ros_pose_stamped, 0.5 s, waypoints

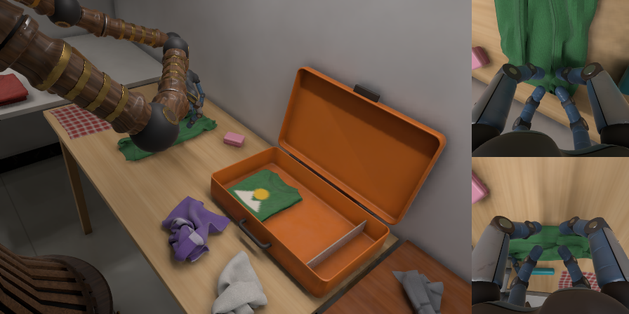R 666 37 129, 7 8 -99, -75 66 0, 49, tips 0 -34 179, 34 0 178, 0 34 178, -35 0 179. L 834 223 39, 7 -41 -91, -82 50 -29, 34, tips 0 27 179, 27 0 179, 0 -27 179, -27 0 179. Base. Camera 101 -931 850, 52 59 -61, 79 -61 8
right_pose: {position: {x: 0.6659, y: 0.0368, z: 0.1290}, orientation: {x: -0.411, y: 0.910, z: 0.020, w: 0.048}}
right_gripper: {position: 0.0490}
right_thumb: {thumb_x: 0.0000, thumb_y: -0.0345, thumb_z: 0.1785}
right_index: {index_x: 0.0339, index_y: 0.0002, index_z: 0.1784}
right_middle: {middle_x: 0.0000, middle_y: 0.0341, middle_z: 0.1785}
right_ring: {ring_x: -0.0346, ring_y: -0.0001, ring_z: 0.1785}
left_pose: {position: {x: 0.8336, y: 0.2230, z: 0.0391}, orientation: {x: 0.459, y: -0.862, z: 0.203, w: 0.068}}
left_gripper: {position: 0.0342}
left_thumb: {thumb_x: 0.0000, thumb_y: 0.0272, thumb_z: 0.1790}
left_index: {index_x: 0.0270, index_y: 0.0001, index_z: 0.1789}
left_middle: {middle_x: 0.0003, middle_y: -0.0266, middle_z: 0.1792}
left_ring: {ring_x: -0.0268, ring_y: 0.0001, ring_z: 0.1786}
base: {forward: 0.0000, left: 0.0000, turn_left: 0.000}

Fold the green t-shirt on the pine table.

right_pose: {position: {x: 0.6140, y: 0.0353, z: 0.1285}, orientation: {x: -0.424, y: 0.905, z: 0.005, w: 0.014}}
right_gripper: {position: 0.0495}
right_thumb: {thumb_x: 0.0000, thumb_y: -0.0347, thumb_z: 0.1785}
right_index: {index_x: 0.0345, index_y: 0.0002, index_z: 0.1786}
right_middle: {middle_x: 0.0000, middle_y: 0.0346, middle_z: 0.1787}
right_ring: {ring_x: -0.0351, ring_y: -0.0001, ring_z: 0.1786}
left_pose: {position: {x: 0.8317, y: 0.2055, z: 0.0646}, orientation: {x: 0.459, y: -0.862, z: 0.204, w: 0.067}}
left_gripper: {position: 0.0347}
left_thumb: {thumb_x: 0.0000, thumb_y: 0.0274, thumb_z: 0.1790}
left_index: {index_x: 0.0272, index_y: 0.0001, index_z: 0.1793}
left_middle: {middle_x: 0.0003, middle_y: -0.0270, middle_z: 0.1793}
left_ring: {ring_x: -0.0274, ring_y: 0.0001, ring_z: 0.1790}
base: {forward: -0.0002, left: 0.0000, turn_left: -0.001}
